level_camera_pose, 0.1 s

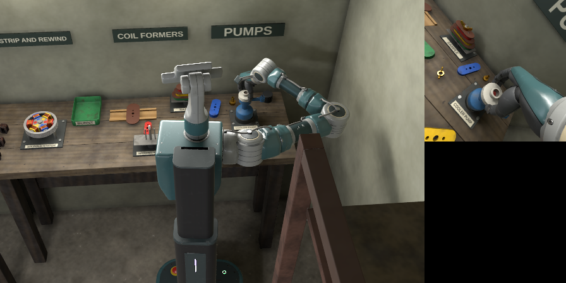R 147 1403 1595, 0 100 0, -41 0 91, 52, tips 15 12 124, 23 79 126, 6 79 125, -10 43 56, -22 41 51. Base. Camera 1545, 1 73 69, 100 -1 0
R537851649500600500459500591052t500500500i500500500m500500500r500500500l500500500 B500500500

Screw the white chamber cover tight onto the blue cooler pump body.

R537851648500600500503500600037t502523497i499490499m500489497l501500500
